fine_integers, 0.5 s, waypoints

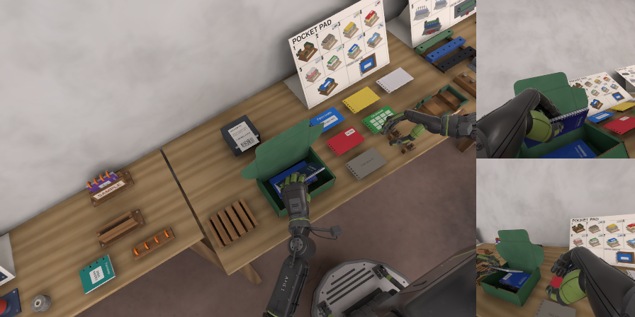R 447 -223 202, 18 74 -65, 97 0 26, 25, tips 15 27 125, 21 67 125, 4 67 125, -12 68 122, -28 69 109. L 491 64 145, 59 -58 -57, -67 5 -74, 2, tips 15 -37 124, 21 -54 126, 4 -54 125, -13 -53 121, -28 -52 109. Base. Camera 187 324 1070, 46 -12 -88, -49 -86 -15
44650,-22311,20223,-16855,-18954,-10350,2510,1455,2659,12460,2093,6678,12542,410,6659,12505,-1241,6751,12175,-2764,6948,10947,49106,6378,14503,-15401,21535,-13748,188,1528,-3693,12384,2065,-5374,12557,394,-5388,12480,-1259,-5325,12110,-2823,-5209,10886,0,0,0

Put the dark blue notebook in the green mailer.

44662,-22305,20295,-16900,-19046,-10306,2509,1461,2636,12463,2091,6689,12505,410,6670,12526,-1245,6772,12179,-2745,6904,10941,50255,6335,13209,-15416,21546,-13769,0,1321,-4891,11984,2007,-4424,12176,425,-5080,12328,-1247,-5243,12075,-2842,-5194,10879,-4,-44,-4
